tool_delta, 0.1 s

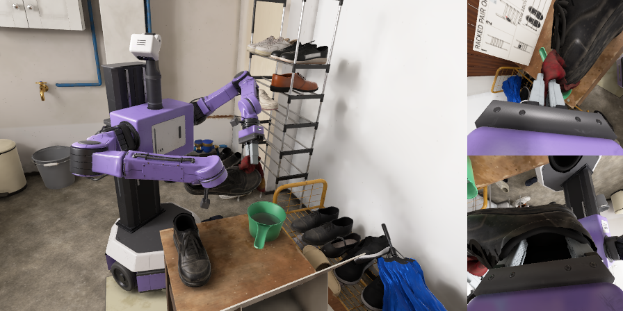R -73 504 850, -16 59 79, -97 4 -22, 77. L 97 459 918, 9 80 -60, -55 54 64, 10. Base. Camera 1277, 3 43 90, 100 -6 0

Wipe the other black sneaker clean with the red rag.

R497501499501497498517 L568528495500500500496 B500500500
